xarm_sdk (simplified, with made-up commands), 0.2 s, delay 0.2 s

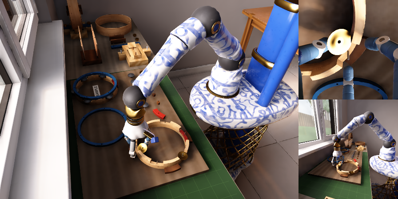R 550 192 53, 0 0 -100, 100 1 0, 55, tips 0 -35 147, 31 18 147, -31 18 147. Base. Camera 667 697 758, -23 -71 -67, -95 30 1
arm.set_servo_cartesian([549.5, 191.9, 52.8, 179.9, -0.1, 90.8])
arm.set_gripper_position(331)
arm.move_thumb(0.0, -35.3, 146.6)
arm.move_index(31.2, 18.0, 146.6)
arm.move_middle(-30.9, 17.8, 146.9)
base.move(0.0, 0.0, 0.0)

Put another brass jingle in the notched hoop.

arm.set_servo_cartesian([549.9, 192.2, 88.6, 179.9, -0.1, 90.8])
arm.set_gripper_position(329)
arm.move_thumb(0.0, -34.6, 146.5)
arm.move_index(31.3, 18.3, 146.6)
arm.move_middle(-30.7, 17.5, 146.9)
base.move(0.0, 0.1, 0.0)
